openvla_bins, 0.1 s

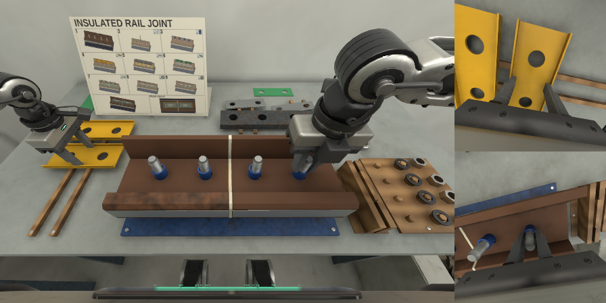R 161 29 364, 0 59 81, 100 0 0, 22. L -424 5 511, 0 60 80, 0 80 -60, 56. Base. Head 0 53. Camera 439, 0 -61 -79

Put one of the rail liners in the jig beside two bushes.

128 124 123 128 128 128 52 128 124 122 128 128 128 140 128 128 128 128 128
